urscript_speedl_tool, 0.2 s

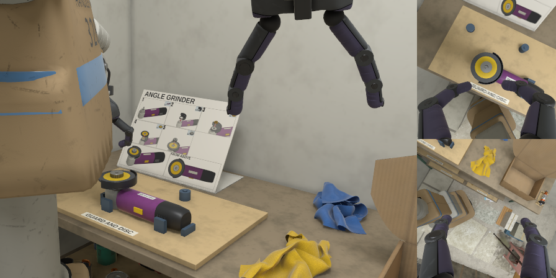R 105 81 465, 17 93 32, 98 -13 -17, 126, tips 0 -74 146, 0 74 147. L -244 333 1094, 10 91 39, 99 -5 -13, 50, tips 0 34 132, 0 -33 132. Base. Camera 1316, 1 27 96, 100 -4 0

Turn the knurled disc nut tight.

speedl(in_tool([0.002, 0.000, 0.001, 0.00, 0.00, 0.00]), a=5) # right
rq_move(0) # right
set_thumb([0.000, 0.000, 0.000]) # right
set_index([0.000, 0.000, 0.000]) # right
speedl(in_tool([-0.002, 0.000, -0.019, -0.02, 0.11, 0.00]), a=5) # left
rq_move(154) # left
set_thumb([0.000, 0.000, 0.000]) # left
set_index([0.000, 0.000, 0.000]) # left
set_base([0.000, 0.000, 0.00])
